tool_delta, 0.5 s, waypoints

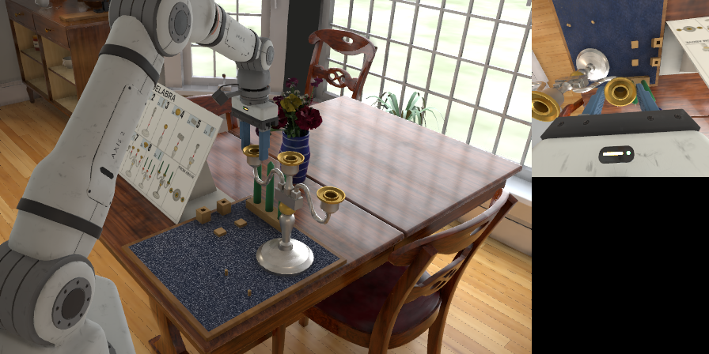R -11 537 1073, 2 100 -3, -63 3 77, 56. Base. Camera 787, 1 49 87, 100 -3 0

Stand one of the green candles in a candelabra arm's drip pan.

R500500497500500500512
